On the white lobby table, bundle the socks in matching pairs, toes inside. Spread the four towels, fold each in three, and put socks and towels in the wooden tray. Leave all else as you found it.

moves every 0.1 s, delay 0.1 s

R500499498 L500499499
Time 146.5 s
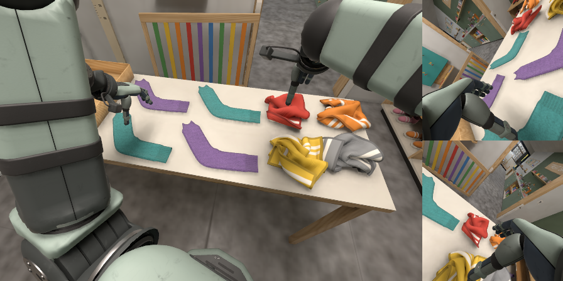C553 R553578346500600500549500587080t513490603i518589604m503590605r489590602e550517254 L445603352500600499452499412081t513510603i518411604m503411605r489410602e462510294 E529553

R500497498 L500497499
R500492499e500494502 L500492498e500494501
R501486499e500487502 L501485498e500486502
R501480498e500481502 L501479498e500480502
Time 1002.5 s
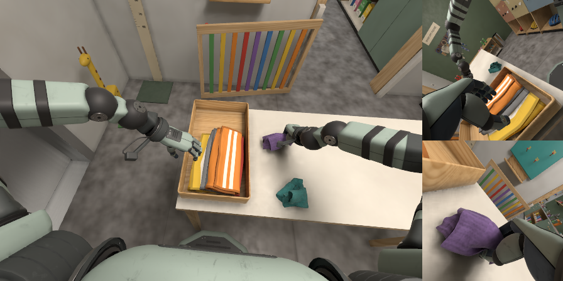C558 R576665350500600502509498600005t513522605i522540605m503541607r490538603e608575279 L480630314507600499401507511046t513490605i517431605m503431605r490431602e398548291 E505558

R497479503498500500500
R497479503
R497478503498500500500
R497479502498500500500
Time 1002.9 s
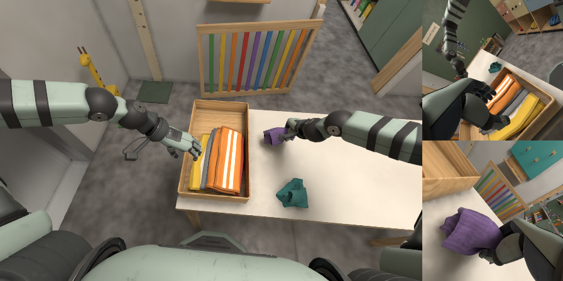C558 R575657351500600500509500600005t513522605i522540605m503541607r490538603e608570279 L480630314507600499401507511046t513490605i517431605m503431605r490431602e398548291 E505558

R498478503498500500500e498492501
R498480502
R499488501499500500500
R499495500
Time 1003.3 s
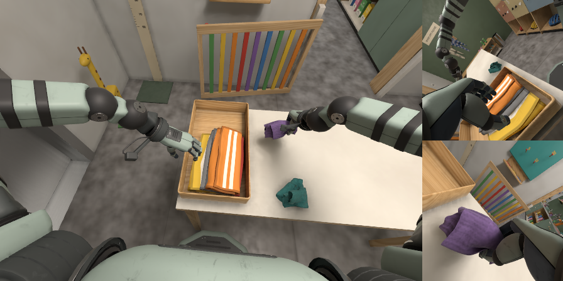C558 R574648353500600497510503599005t513522605i522540605m503541607r490538603e607566279 L480630314507600499401507511046t513490605i517431605m503431605r490431602e398548291 E505558

hold
hold
hold
hold
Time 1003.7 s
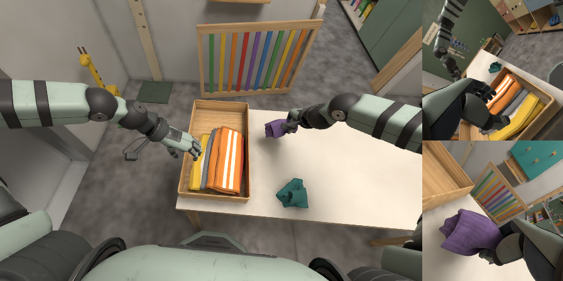C559 R574648353500600496510504599005t513522605i522540605m503541607r490538603e607566279 L480630314507600499401507511046t513490605i517431605m503431605r490431602e398548291 E505558

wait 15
R493493504
R486487508499500500500
R482483511498500500500
R482483510498500500500
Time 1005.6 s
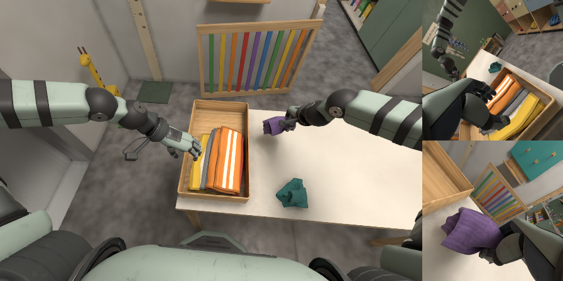C558 R571645355500600496510504599005t513522605i522540605m503541607r490538603e605564282 L480630314507600499401507511046t513490605i517431605m503431605r490431602e398548291 E505558

R483483510
R482484510499500500500
R477491510498500500500
R471496511
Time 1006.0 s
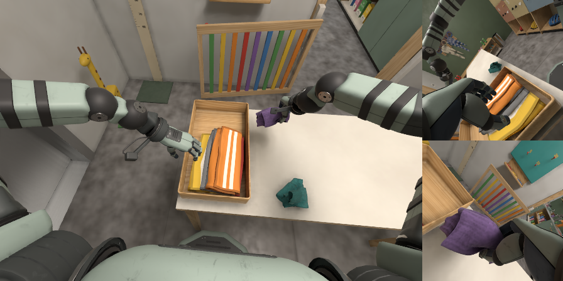C558 R563638360500600493510507599005t513522605i522540605m503541607r490538603e596560289 L480630314507600499401507511046t513490605i517431605m503431605r490431602e398548291 E505558

R468499511499500500500
R467500511499499500500
R467500510e470505517
R468499510499500500500e470507515
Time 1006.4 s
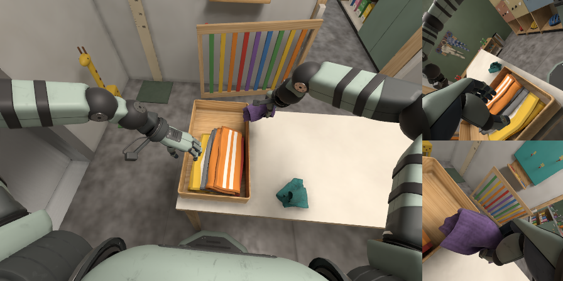C559 R549638365500600491509509599005t513522605i522540605m503541607r490538603e584560296 L480630314507600499401507511046t513490605i517431605m503431605r490431602e399548290 E505558

R468499510
R468499510499500501500
R468499511499500501500
R468499511499500500500
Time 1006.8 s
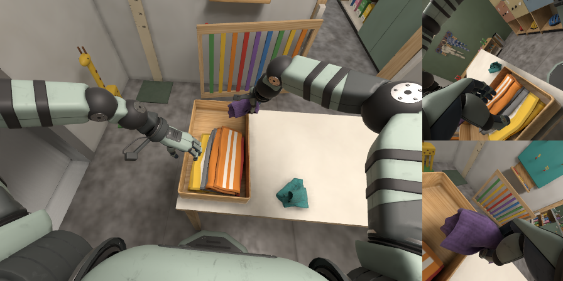C559 R538638370499599490509510599005t513522605i522540605m503541607r490538603e575561300 L480630314507600499401507511046t513490605i517431605m503431605r490431602e398548290 E505558

R468500510499500500500
R469501509499500500500
R471505507499500500500
R474510504
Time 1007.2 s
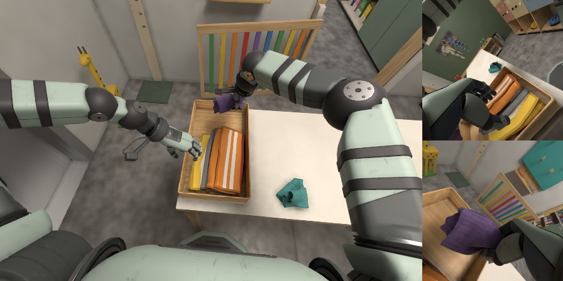C559 R522638375499599488510512599005t513522605i522540605m503541607r490538603e555564304 L480630314507600499401507511046t513490605i517431605m503431605r490431602e399548290 E505558

R476513502
R476513502499500500500
R476513502
R477513502
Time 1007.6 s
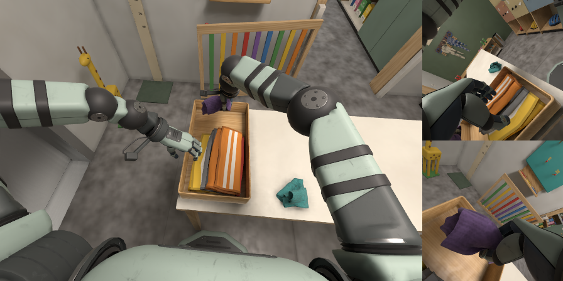C559 R511644377499599486510514599005t513522605i522540605m503541607r490538603e540571303 L480630314507600499401507511046t513490605i517431605m503431605r490431602e399548290 E505558

R486516500
R495519498
R501520498
R502521498
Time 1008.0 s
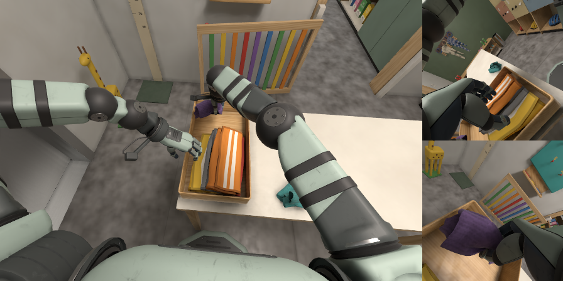C559 R506650378499599486510514599005t513522605i522540605m503541607r490538603e533577301 L480630314507600499401507511046t513490605i517431605m503431605r490431602e399548290 E505558

R502521497
R501520497
R502515497
R503511496e498510497
